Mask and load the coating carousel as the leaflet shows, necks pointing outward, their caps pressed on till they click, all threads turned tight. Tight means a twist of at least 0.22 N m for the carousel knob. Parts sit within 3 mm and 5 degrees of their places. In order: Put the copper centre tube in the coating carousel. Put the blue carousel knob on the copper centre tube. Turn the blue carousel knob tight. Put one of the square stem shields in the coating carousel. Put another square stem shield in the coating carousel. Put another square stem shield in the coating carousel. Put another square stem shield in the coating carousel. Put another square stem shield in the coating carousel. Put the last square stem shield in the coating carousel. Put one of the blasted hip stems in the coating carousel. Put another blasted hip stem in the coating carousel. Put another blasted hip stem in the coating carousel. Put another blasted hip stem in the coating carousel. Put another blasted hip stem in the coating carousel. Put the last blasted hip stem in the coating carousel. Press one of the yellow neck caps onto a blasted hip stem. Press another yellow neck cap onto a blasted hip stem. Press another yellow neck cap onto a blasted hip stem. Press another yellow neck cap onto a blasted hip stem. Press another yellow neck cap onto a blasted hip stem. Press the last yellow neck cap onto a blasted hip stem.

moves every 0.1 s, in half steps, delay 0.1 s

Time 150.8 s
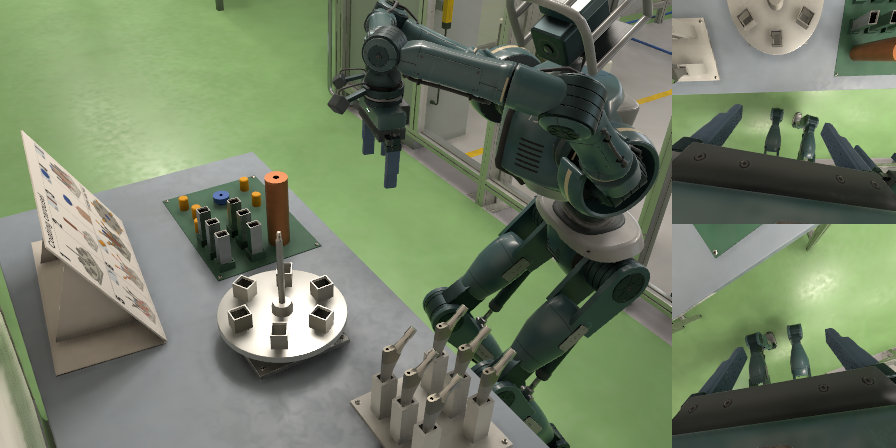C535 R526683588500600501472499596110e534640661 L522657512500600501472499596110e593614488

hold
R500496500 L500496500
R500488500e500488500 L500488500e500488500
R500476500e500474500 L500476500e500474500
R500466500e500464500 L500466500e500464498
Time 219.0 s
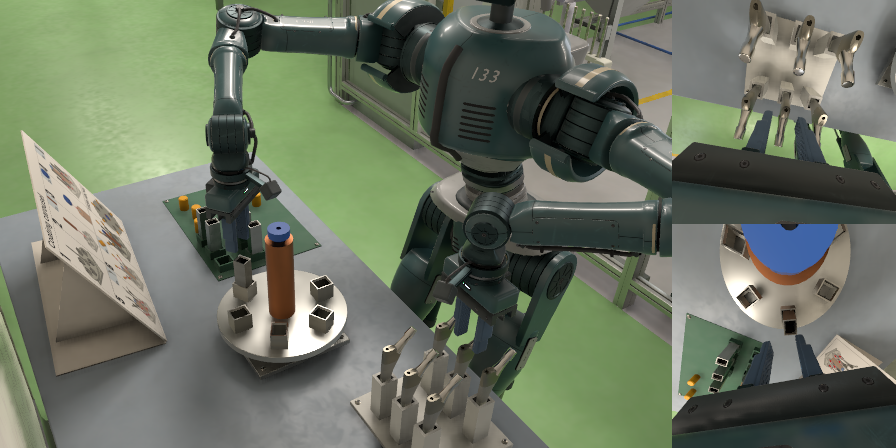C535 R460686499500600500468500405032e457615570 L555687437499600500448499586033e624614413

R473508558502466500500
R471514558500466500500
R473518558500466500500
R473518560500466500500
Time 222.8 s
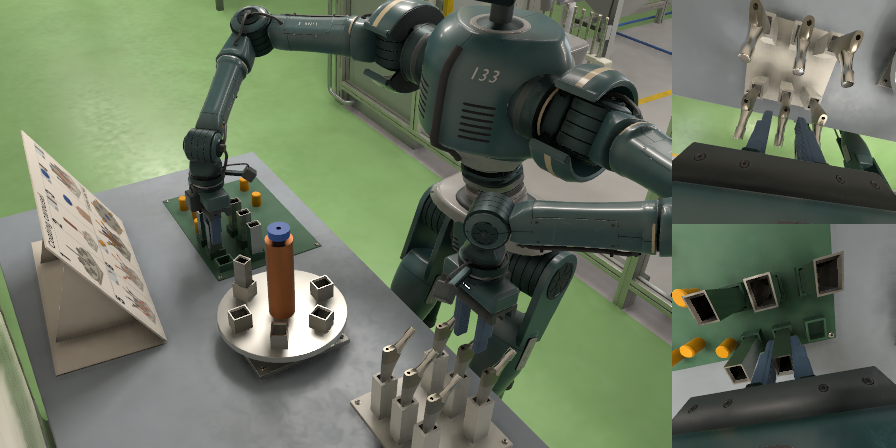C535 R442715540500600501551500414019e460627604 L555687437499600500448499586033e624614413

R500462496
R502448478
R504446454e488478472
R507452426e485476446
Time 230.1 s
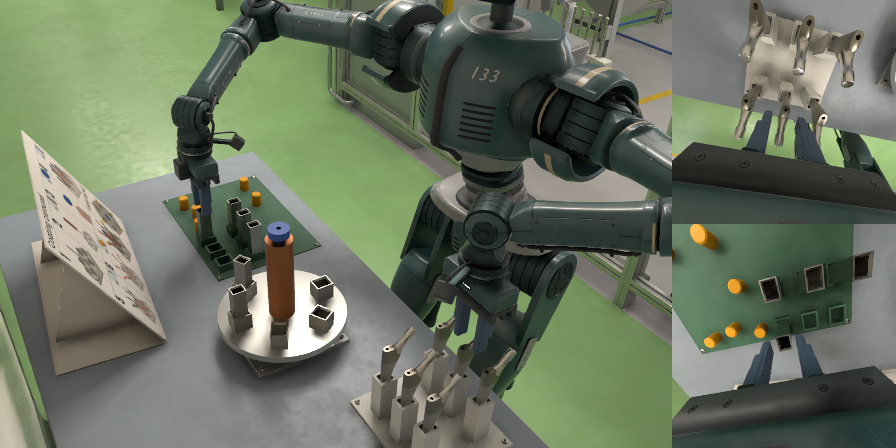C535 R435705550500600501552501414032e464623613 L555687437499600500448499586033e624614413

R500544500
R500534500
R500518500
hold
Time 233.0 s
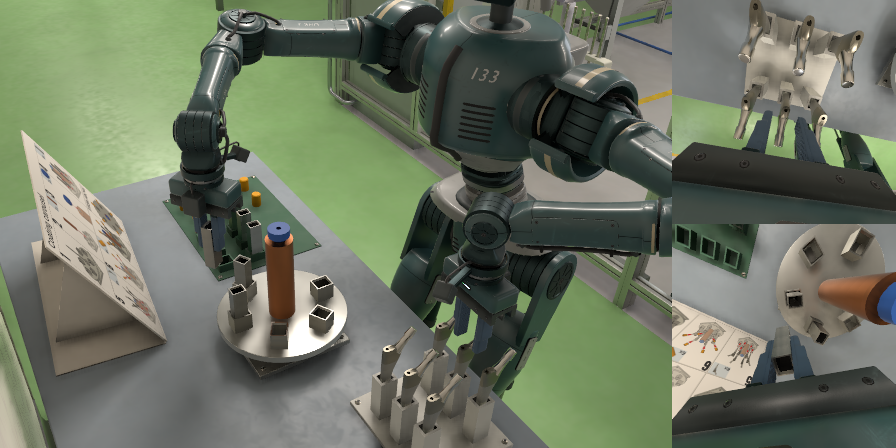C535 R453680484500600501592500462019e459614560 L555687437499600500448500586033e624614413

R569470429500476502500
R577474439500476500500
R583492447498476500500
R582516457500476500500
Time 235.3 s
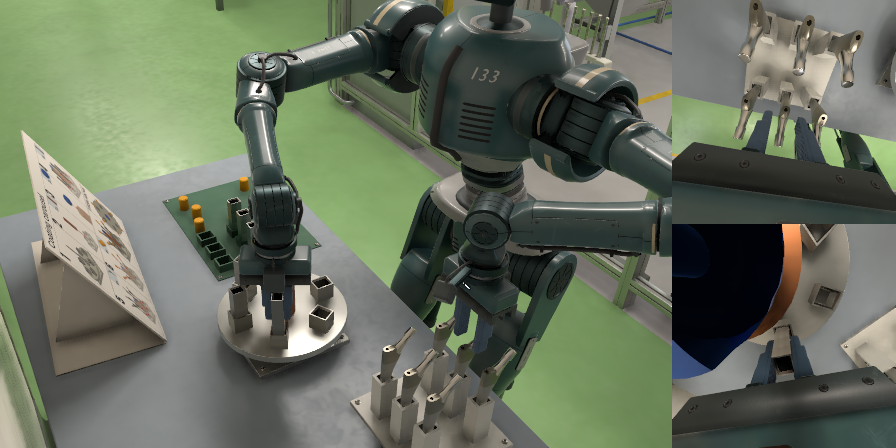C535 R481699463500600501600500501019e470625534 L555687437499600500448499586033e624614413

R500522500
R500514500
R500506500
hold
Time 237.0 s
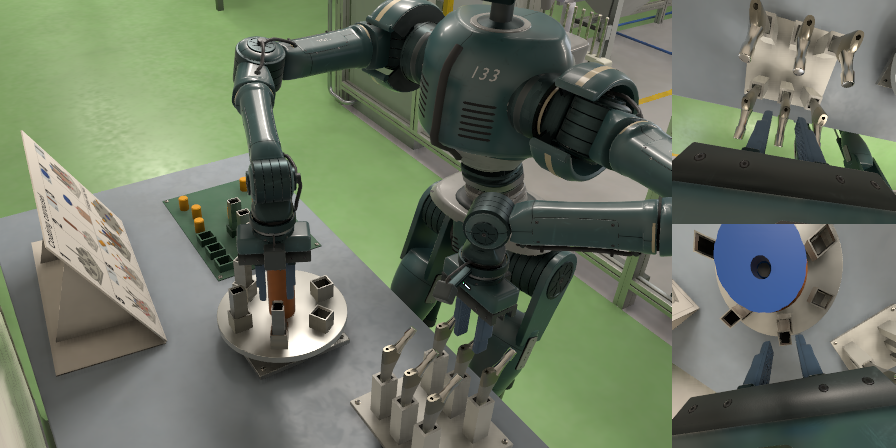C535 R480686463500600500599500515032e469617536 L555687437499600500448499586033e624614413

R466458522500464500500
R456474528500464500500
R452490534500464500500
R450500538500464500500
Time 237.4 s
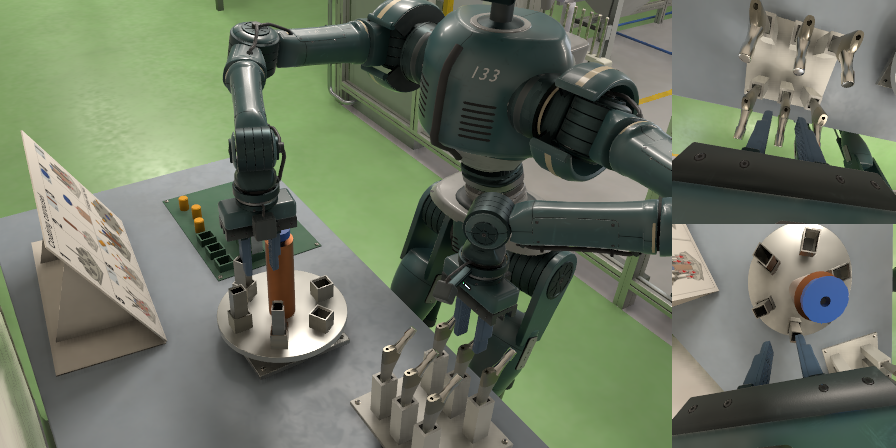C535 R473677468499600500591500541032e466613542 L555687437499600500448499586033e624614413

R454506542500464500500
R462508548500464500500
R468508552500464500500
R473508556500464500500
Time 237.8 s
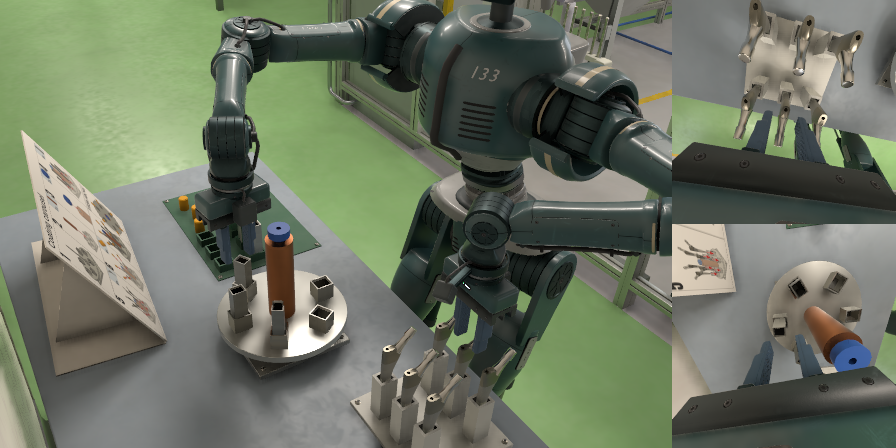C535 R463678477500600500576500565032e462614552 L555687437499600500448499586033e624614413

R481508560502464500500
R487508562502464500500
R491508562500464500500
R493508562500464500500
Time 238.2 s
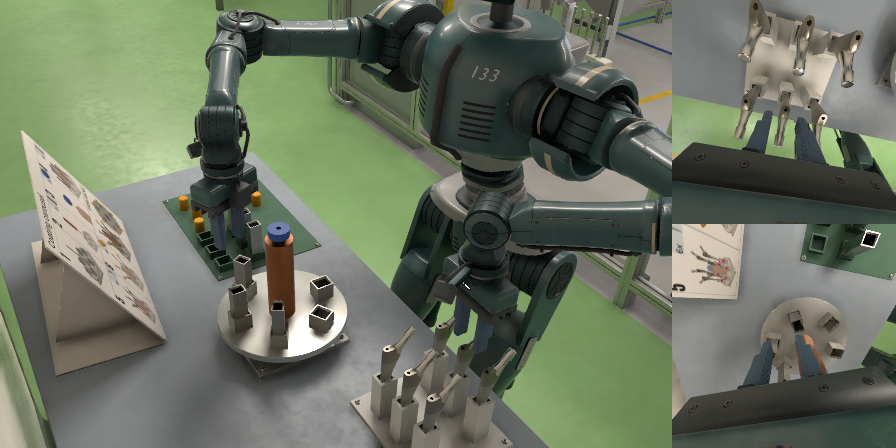C535 R458679490500600500556500583032e458615564 L555687437499600500448499586033e624614413

R497510564500464500500
R501510564502464500500
R503508562502464500500
R505508562500464500500
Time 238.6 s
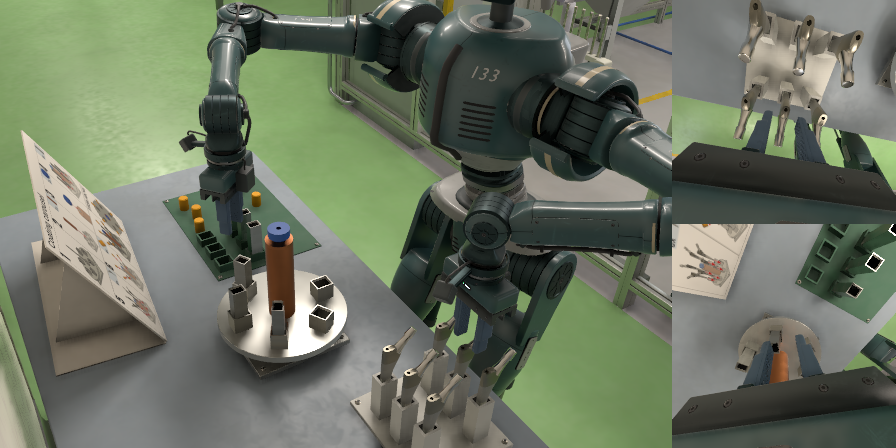C535 R458681504500600500531500595032e456616578 L555687437499600500448499586033e624614413

R507508562500464500500
R509510562502464500500e507498556
R509512562502464500500
R509514560500464498500
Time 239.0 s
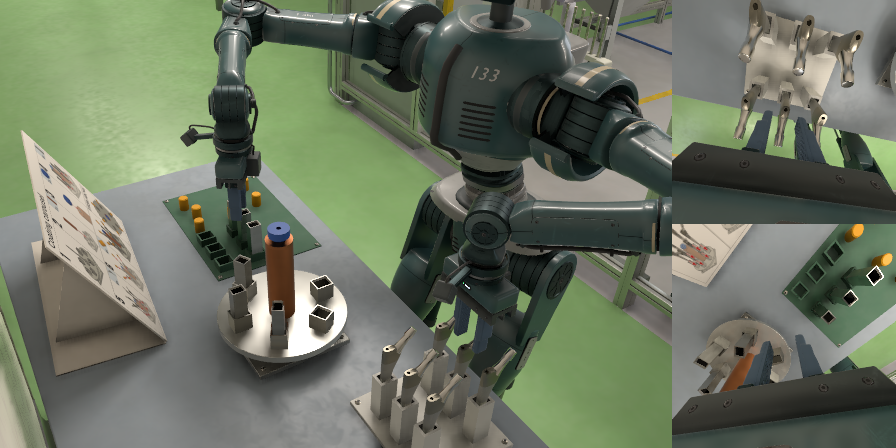C535 R459683518500600500503500600032e457617592 L555687437499600500448499586033e624614413

R509522558502466498500
R507528556502466500500
R508536550500464500500
R506544542500464500500
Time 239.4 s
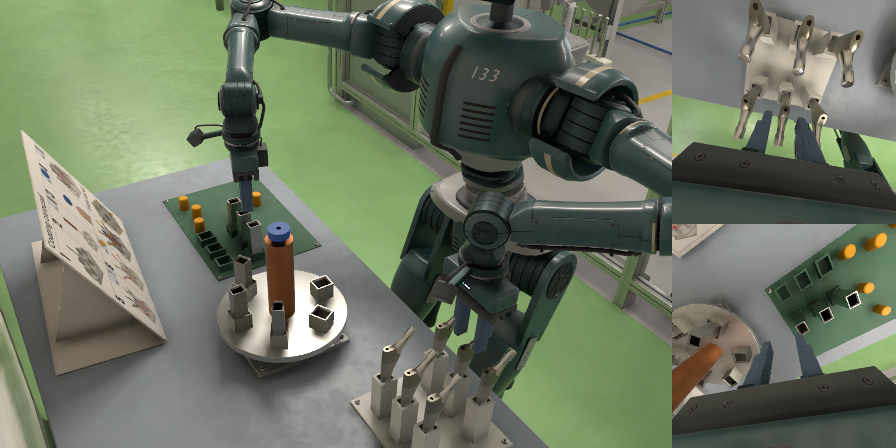C535 R462688530500600500476500597032e460619604 L555687437499600500448499586033e624614413

R504550532502466500500
R504554518502470500500
R502542508500480500500
R500522502
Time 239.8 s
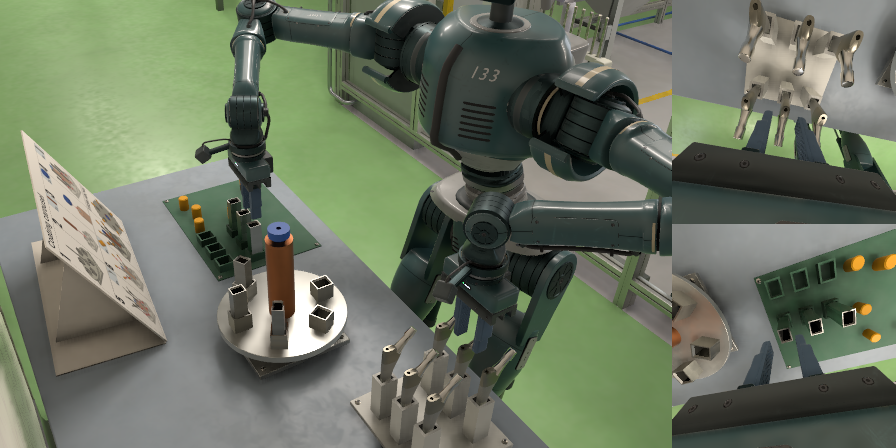C535 R463698538500600501452500587032e462623609 L555687437499600500448499586033e624614413

R500508502
R500502500500500500500
hold
R500500500
hold
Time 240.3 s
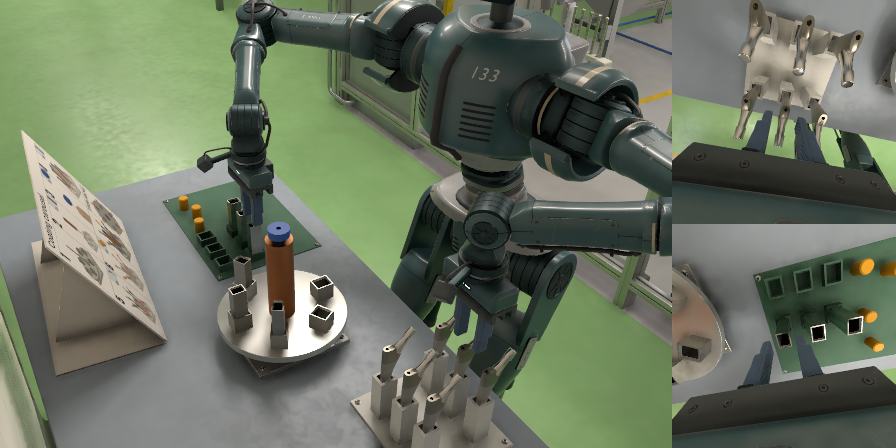C535 R463701538500600500448500586032e462624609 L555687437499600500448499586033e624614413

hold
R500516500
R500534500
R498548500
R498552498e494512486
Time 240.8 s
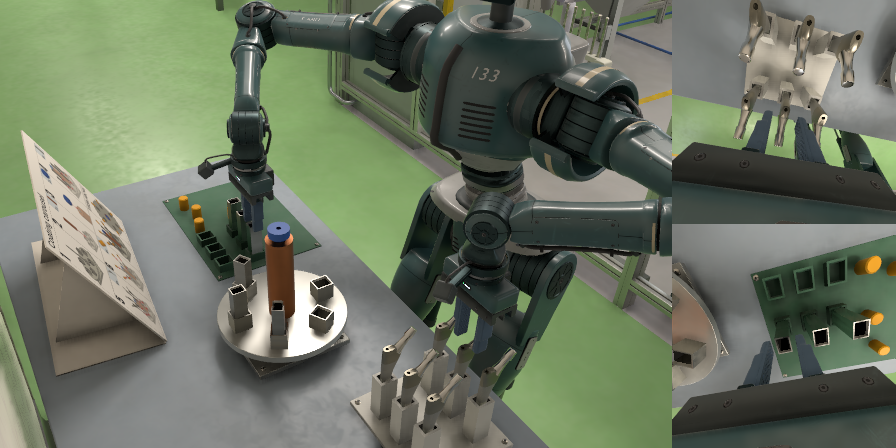C535 R463706538501600500448500586032e462625609 L555687437499600500448499586033e624614413

R500544498e494508484
R500532500
R500518500
hold
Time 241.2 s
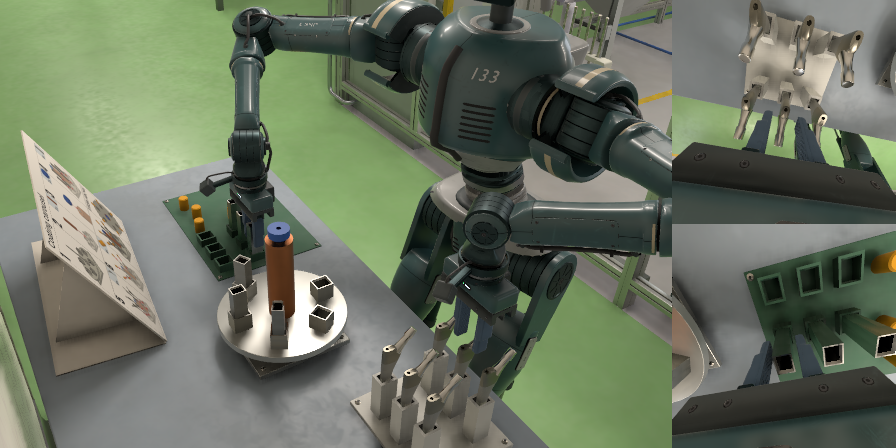C535 R463715538501600500448500586032e461628606 L555687437499600500448499586033e624614413

R500500500
R502500500500500500468
hold
hold
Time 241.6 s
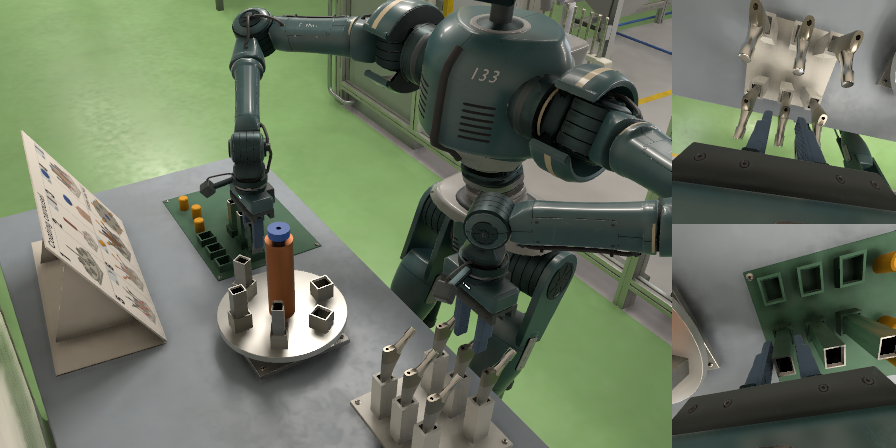C535 R463715538500600500448500586024e461628606 L555687437499600500448499586033e624614413

hold
hold
hold
R500482500
R500460500500502500500
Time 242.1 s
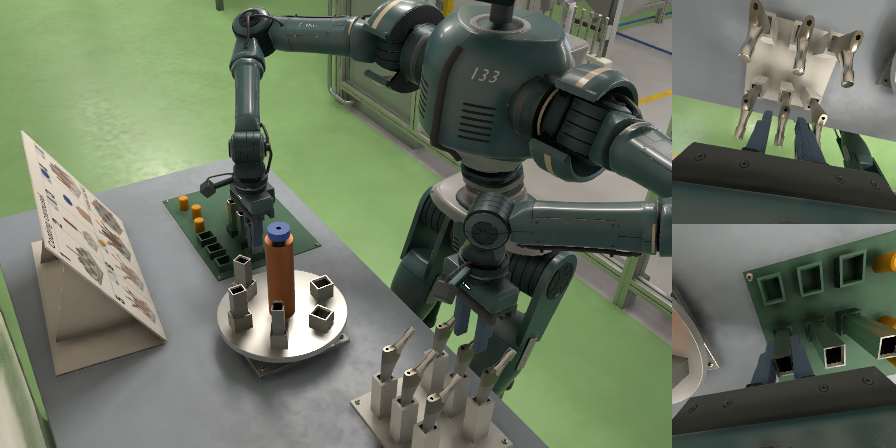C535 R463715538500600500448500586019e461628606 L555687437499600500448499586033e624614413

R502436496500512500500
R508418492500522500500
R518410480500528500500
R530412464500530500500
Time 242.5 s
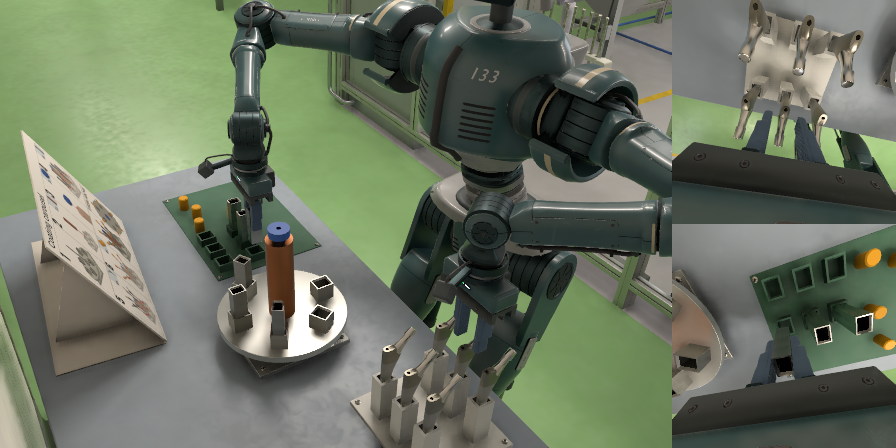C535 R464702537500600500456500590019e462624608 L555687437499600500448499586033e624614413

R544428448502532500500
R557446435500534500500e479472430
R565466425500534500500e479476412
R569482421500534500500e483488398
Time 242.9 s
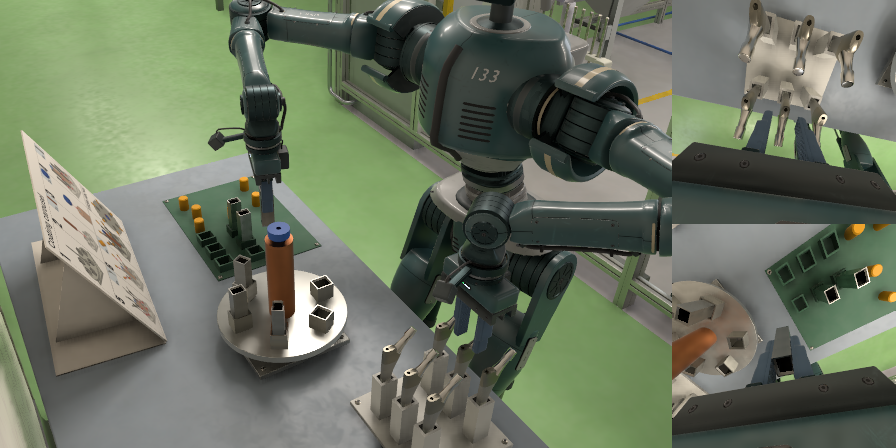C535 R473686526500600500479499598019e459619599 L555687437499600500448500586033e624614413

R569494419500532500500e489494396
R565496415498532500500
R559498411498534500500
R553498408498534498500
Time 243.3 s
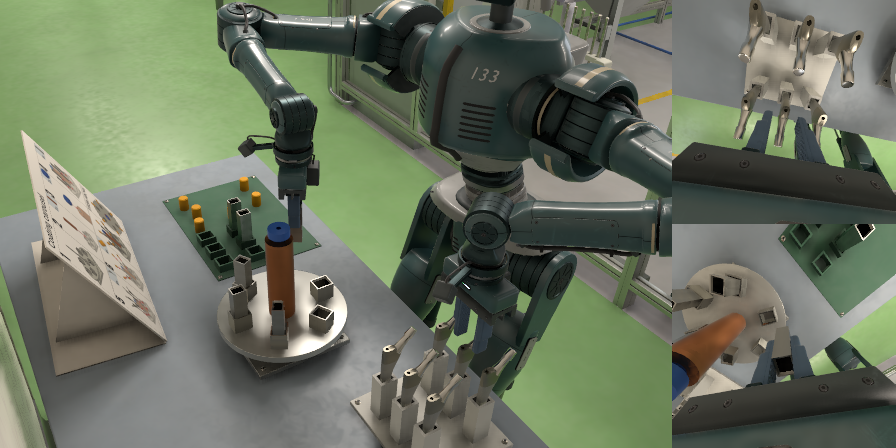C535 R487684509499600501504499600019e457616575 L555687437499600500448500586033e624614413

R543498404498534498500
R533498400500534500500
R521506400500532500500
R509518408498532500500
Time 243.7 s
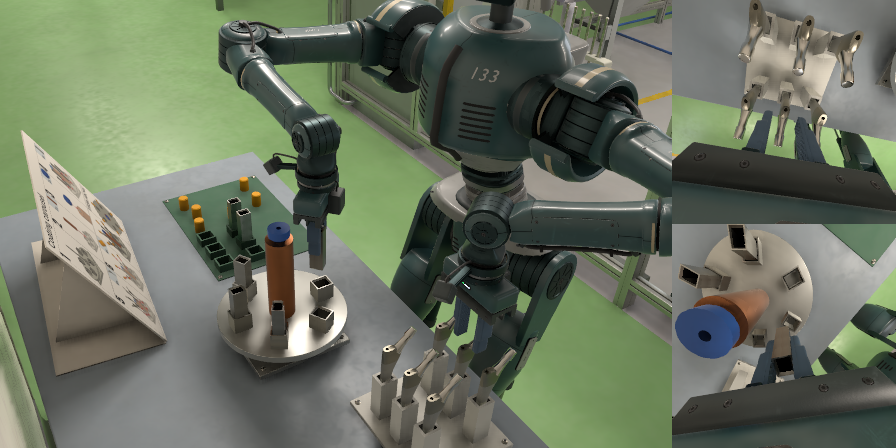C535 R497684487500600501530499595019e461617552 L555687437499600500448500586033e624614413

R501536438498526500500
R498546472498518502500
R496534492
R498516498
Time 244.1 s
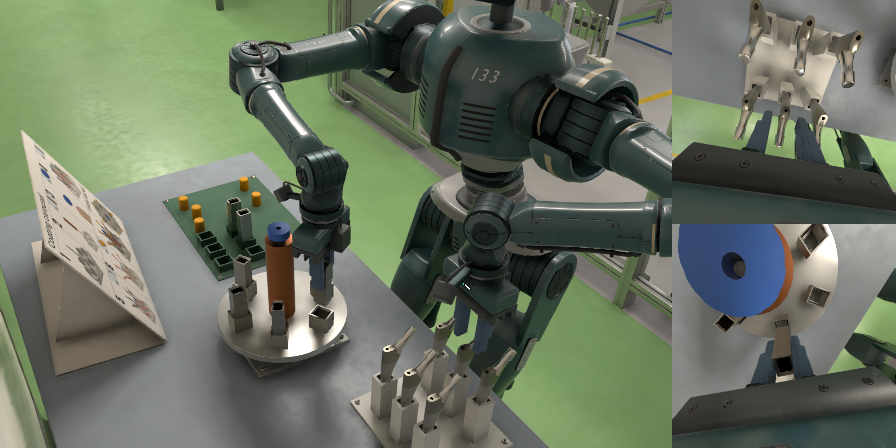C535 R499691473500600501548499588019e467622540 L555687437499600500448500586033e624614413

hold
hold
R498500502
hold
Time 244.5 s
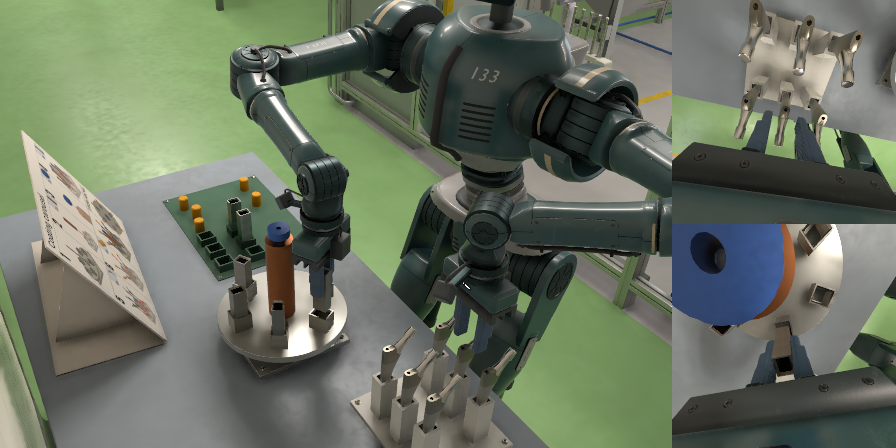C535 R498693473499600500548500588019e467623539 L555687437499600500448499586033e624614413

hold
hold
R500506500
R498514502
R498516502
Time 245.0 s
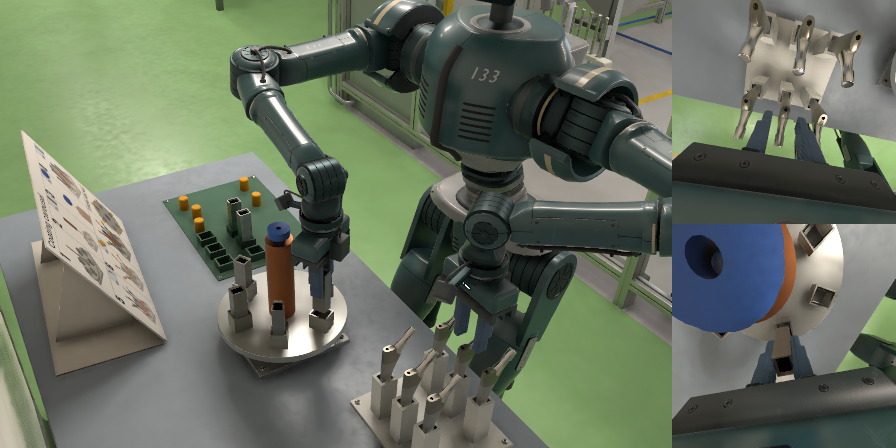C535 R498694473500600500548500588019e467624540 L555687437499600500448499586033e624614413

R498516500e502502496
R500518500
R500520498
R498526500
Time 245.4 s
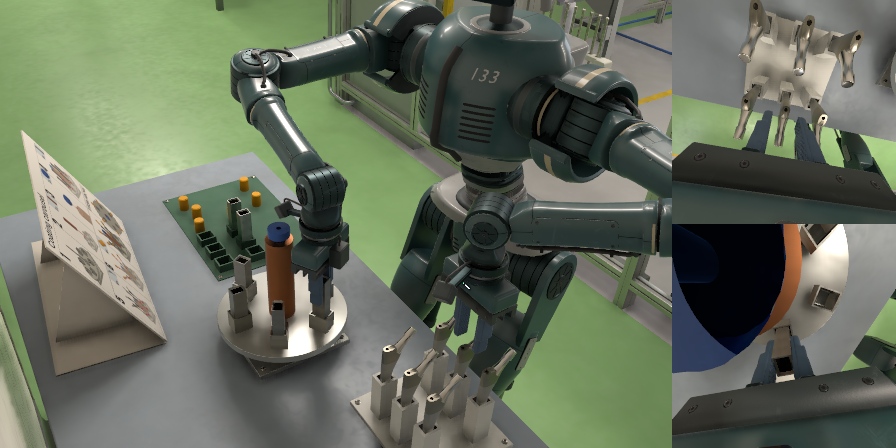C535 R498698474500600500548500588019e467625539 L555687437499600500448499586033e624615413

R498528500
R498522500
R498514502
R498508502
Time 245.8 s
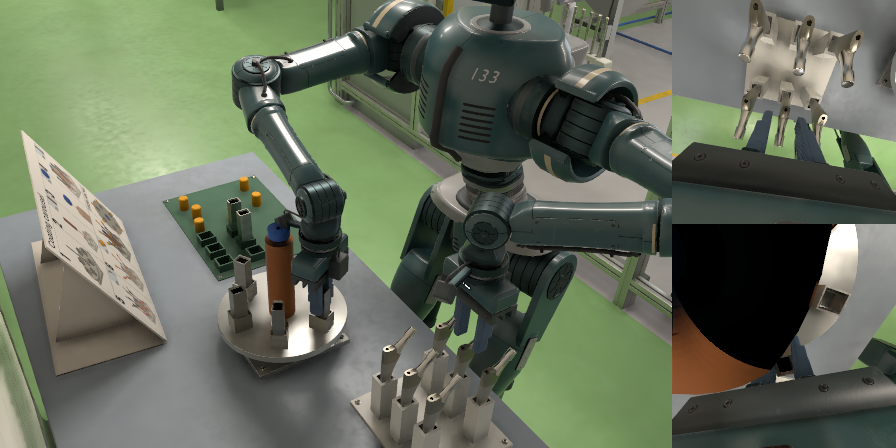C535 R498703473500600500548500588019e468628539 L555687437499600500448499586033e624615413

hold
hold
R498506500500500500513
hold
hold
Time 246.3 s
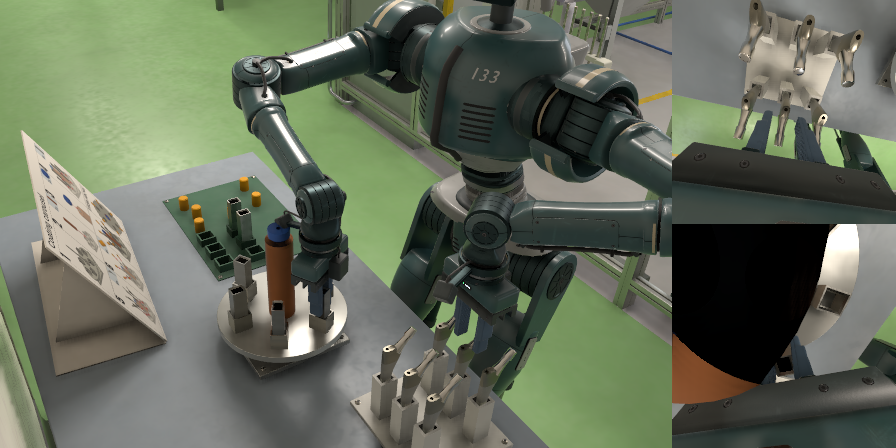C535 R498704473500600500548500588023e468628539 L555687437499600500448499586033e624615413

R502500500
R502486502
R502466500
R500442500500498500500
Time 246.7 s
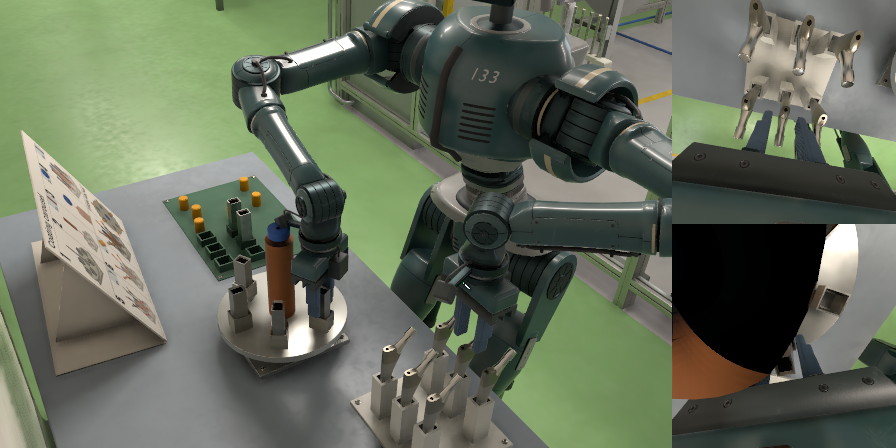C535 R498702474500600500548500588032e467628539 L555687437499600500448499586033e624615413

R500418502500492500500
R500408512502484500500
R498408528500476500500
R493432554500472500500
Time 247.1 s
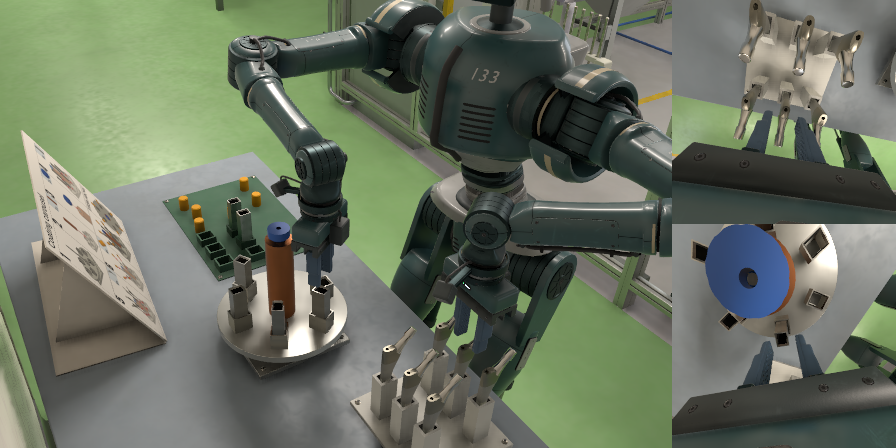C535 R498684475500600500540500591032e466620541 L555687437499600500448499586033e624615413

R489472582500470500500
R481506596502470498500
R469522598502468498500e471506594
R461528594502468500500e477508598
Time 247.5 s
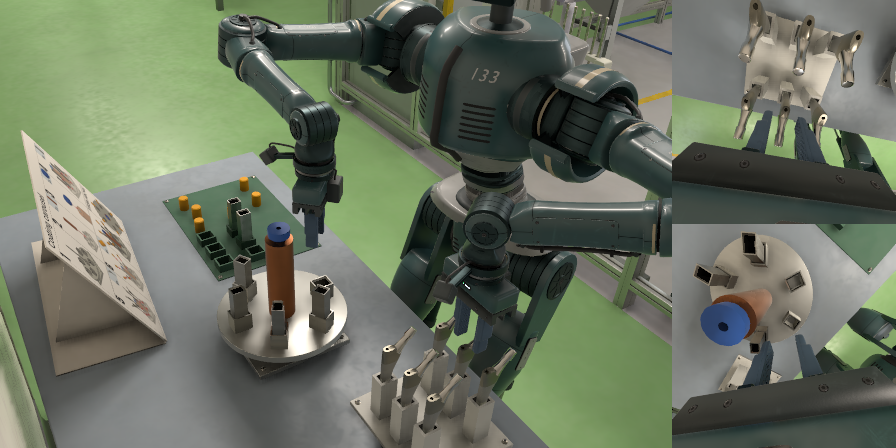C535 R494679493500600500519500598032e460615556 L555687437499600500448499586033e624615413

R455528592500470500500e485510602
R449528590500470500500
R445526585502470500500
R443528583502470500500
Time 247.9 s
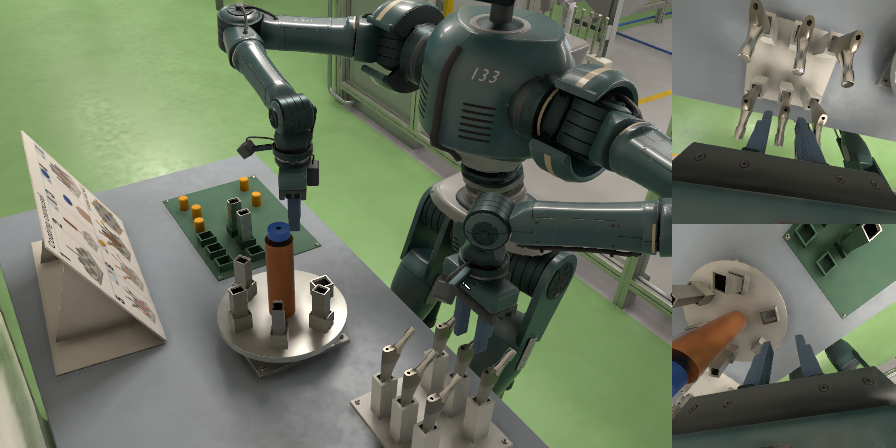C535 R484685513500600499495501600032e456617579 L555687437499600500448499586033e624614413

R439526583502470500500
R437526583502470500500
R435526579500470500500
R435526577500468500500e531504580
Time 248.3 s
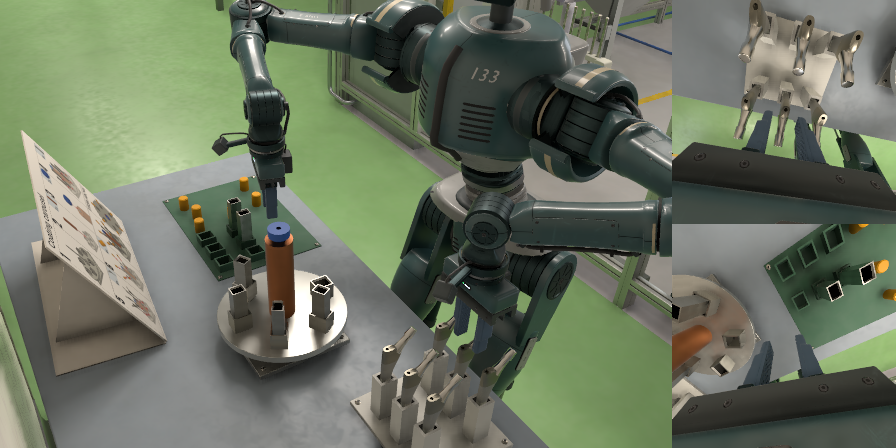C535 R471691531501600500472500596032e460621601 L555687437499600500448499586033e624614413

R435528577502468502500
R445530565502474502500
R462536548500480500500
R478530526500488500500
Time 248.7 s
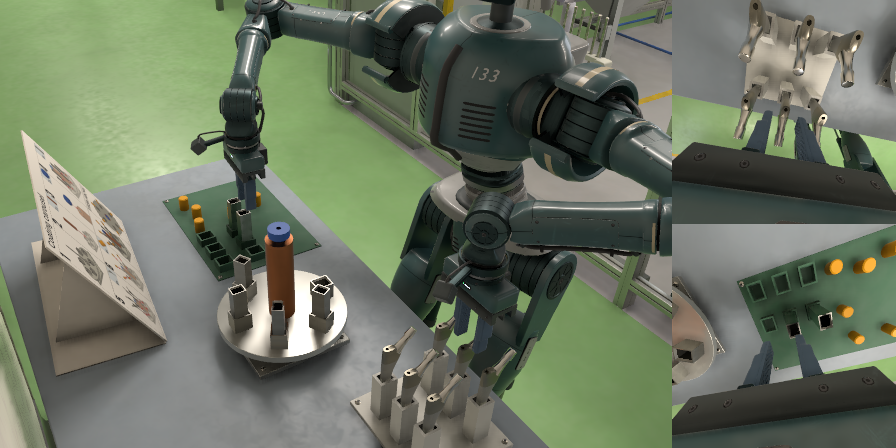C535 R458698546500600500453500588032e466623617 L555687437499600500448499586033e624614413

R492518512
R498506502
hold
R500502498
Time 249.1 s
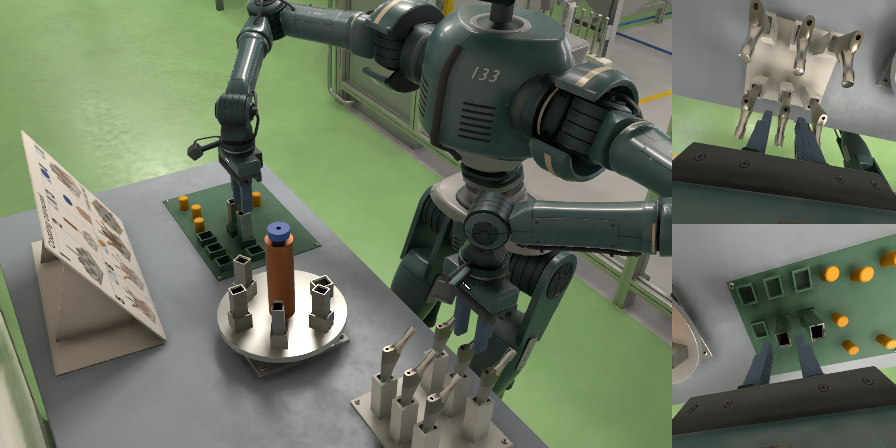C535 R456701549501600500449500586032e467624619 L555687437499600500448499586033e624614413

hold
R500500500
hold
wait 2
R500516500500498500500
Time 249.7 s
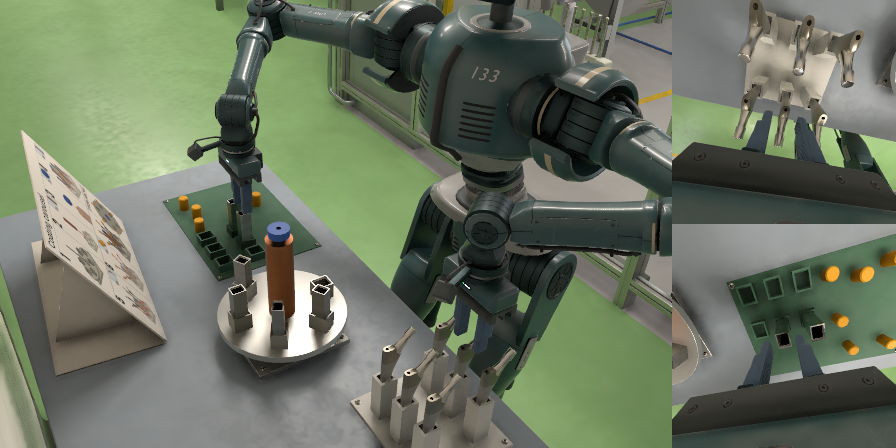C535 R456701549500600501450500586032e467624619 L555687437499600500448499586033e624614413

R500534500
R500546500
R500550500
R500544500
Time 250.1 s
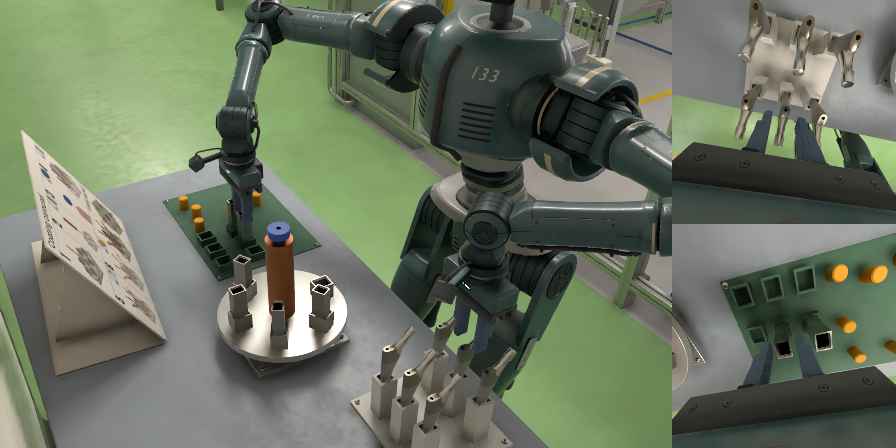C535 R456709549501600501449500586032e467626618 L555687437499600500448499586033e624614413

R500534500
R500518500
hold
hold
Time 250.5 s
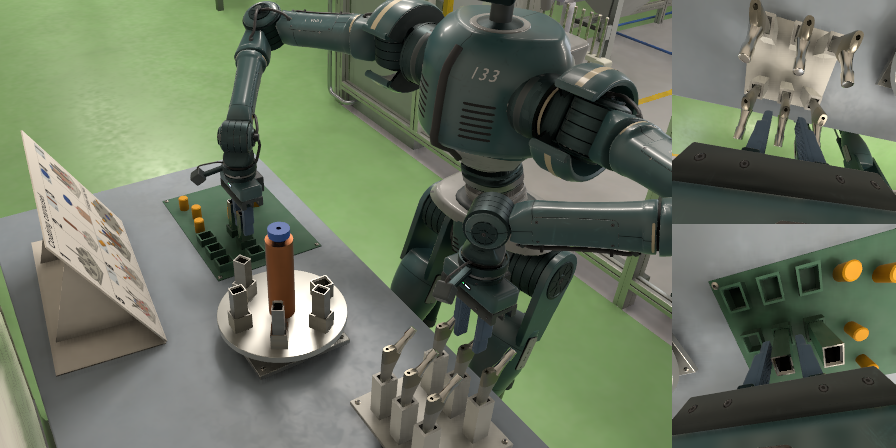C535 R456715549501600501449500586032e466628616 L555687437499600500448499586033e624614413

R500500500500500500468
hold
hold
hold
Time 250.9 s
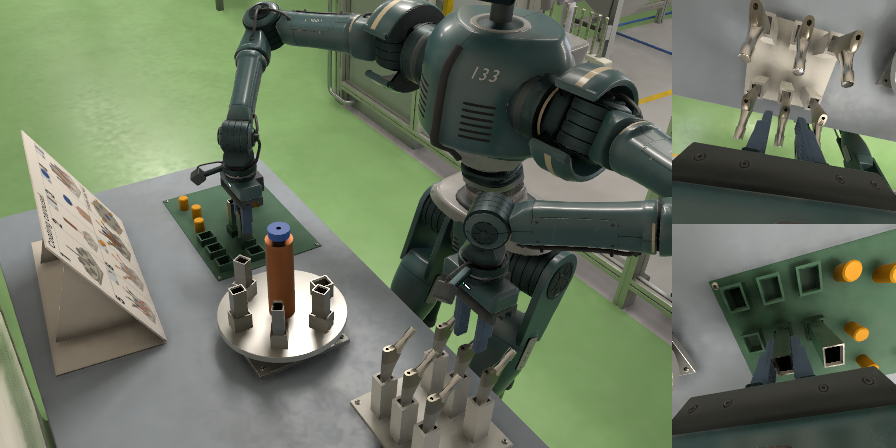C535 R456715549501600500449500586019e466628616 L555687437499600500448499586033e624614413

hold
hold
R500480500
R504460498
R522448480e498482500
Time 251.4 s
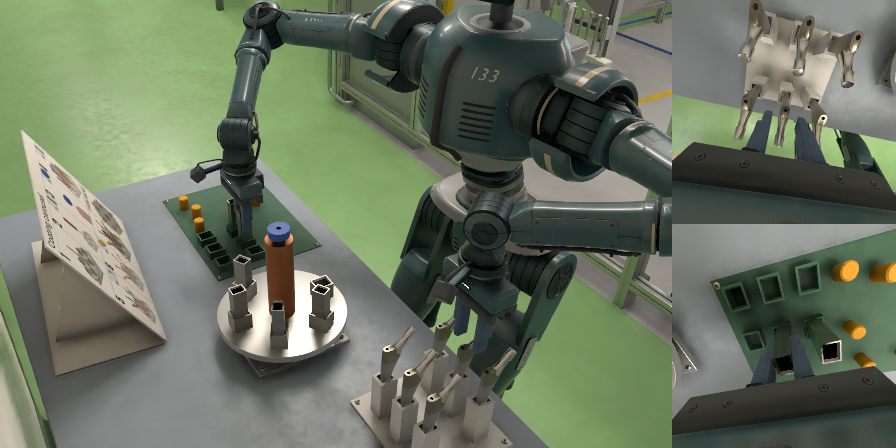C535 R457712549501600501449500586019e466628616 L555687437499600500448499586033e624614413

R544448464e488480480
R563456447
R575468435
R581472429
